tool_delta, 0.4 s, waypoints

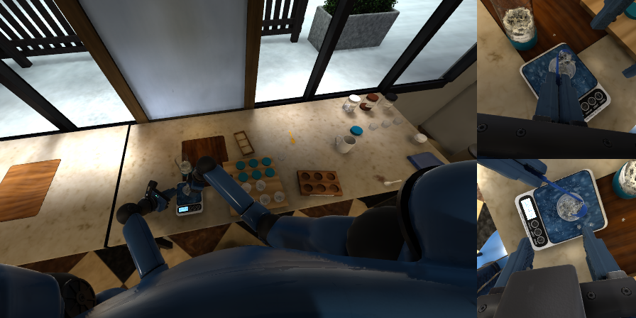R -213 763 329, -42 91 0, 0 0 100, 66. L -309 776 312, 36 68 64, 84 7 -54, 6. Base. Head -10 57. Camera 922, 0 84 54, 100 0 0

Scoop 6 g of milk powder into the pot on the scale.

R500500500 L508500498500491501494 B500500500 E500500
